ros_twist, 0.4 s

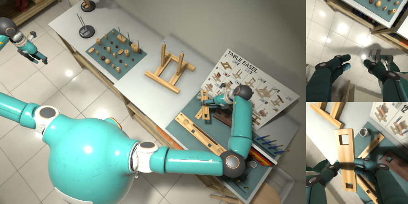R 438 -460 163, 1 36 -93, 36 -87 -34, 30, tips 0 -47 146, 12 0 140, -12 0 141. L 341 441 302, 0 0 -100, 0 -100 0, 30, tips 0 25 146, 12 -23 147, -12 -23 147. Base. Camera 22 -297 1102, 33 13 -93, 32 -95 -2

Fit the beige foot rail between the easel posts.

right_twist: {linear: {x: 0.114, y: 0.144, z: 0.143}, angular: {x: 0.27, y: 0.39, z: -1.04}}
right_gripper: {position: 0.015}
right_thumb: {thumb_x: 0.000, thumb_y: 0.000, thumb_z: 0.000}
right_index: {index_x: 0.000, index_y: 0.000, index_z: 0.000}
right_middle: {middle_x: 0.000, middle_y: 0.000, middle_z: 0.000}
left_twist: {linear: {x: 0.000, y: 0.000, z: 0.000}, angular: {x: 0.00, y: 0.00, z: 0.00}}
left_gripper: {position: 0.030}
left_thumb: {thumb_x: 0.000, thumb_y: 0.000, thumb_z: 0.000}
left_index: {index_x: 0.000, index_y: 0.000, index_z: 0.000}
left_middle: {middle_x: 0.000, middle_y: 0.000, middle_z: 0.000}
cmd_vel: {linear: {x: 0.000, y: 0.000}, angular: {z: 0.000}}
